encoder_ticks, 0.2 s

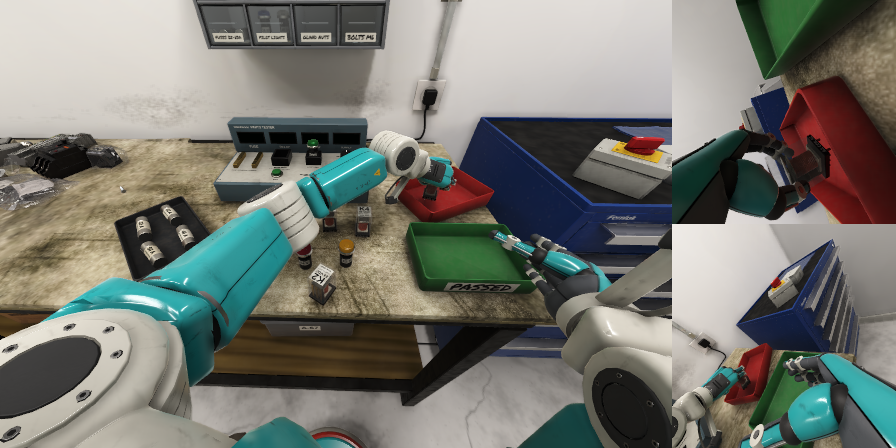R joints 30 -7 -22 142 -2 -97 107, 358 -8 1046, 56 82 -14, 73 -56 -39, 63, tips 10 -8 81, 14 69 82, 3 70 83, -8 70 80, -19 69 68. L joints 75 29 -53 62 -112 44 108, 550 128 963, 75 19 -64, -25 97 0, 22, tips 10 -16 82, 15 -48 83, 4 -48 83, -7 -28 37, -14 -27 34. Torso joints 331. Camera 111 51 1225, 57 44 -69, 60 -80 0
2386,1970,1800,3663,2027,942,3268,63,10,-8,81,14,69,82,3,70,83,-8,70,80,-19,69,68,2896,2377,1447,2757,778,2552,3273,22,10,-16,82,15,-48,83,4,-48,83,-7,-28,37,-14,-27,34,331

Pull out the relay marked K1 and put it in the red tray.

2386,1970,1800,3663,2027,942,3268,63,10,-8,81,14,69,82,3,70,83,-8,70,80,-19,69,68,2872,2373,1447,2743,787,2528,3246,7,12,-36,75,15,-37,80,3,-37,78,-7,-28,37,-14,-27,34,331
